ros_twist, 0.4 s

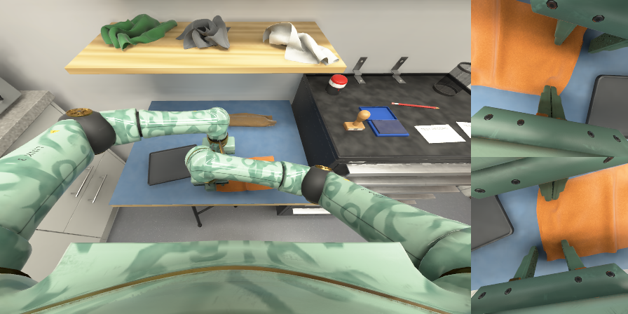R 353 77 835, 16 -2 -99, 7 -100 3, 47. L 448 59 835, -7 1 -100, -6 100 1, 0. Base. Head 0 58. Camera 126 0 1382, 53 0 -85, 0 -100 0

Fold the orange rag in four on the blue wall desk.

right_twist: {linear: {x: 0.000, y: -0.003, z: -0.001}, angular: {x: -0.01, y: 0.00, z: -0.02}}
right_gripper: {position: 0.041}
left_twist: {linear: {x: 0.001, y: 0.006, z: 0.002}, angular: {x: 0.01, y: 0.02, z: 0.00}}
left_gripper: {position: 0.013}
cmd_vel: {linear: {x: 0.000, y: 0.000}, angular: {z: 0.000}}
head: {pan: 0.00, tilt: 0.00}
